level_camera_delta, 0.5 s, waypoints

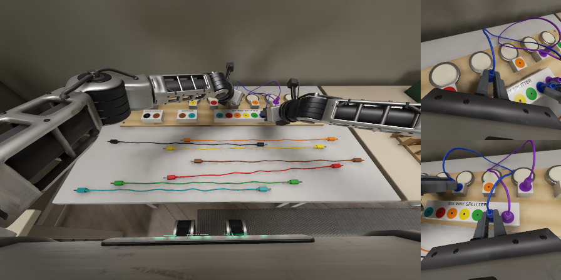R 226 404 420, -19 70 68, 96 0 27, 12. L 105 401 502, 41 70 58, 82 0 -57, 12. Base. Head -1 55. Camera 466, 0 82 57, 100 0 0

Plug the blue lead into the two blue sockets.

R501522498495501499488 L497523499496500503488 B500500500
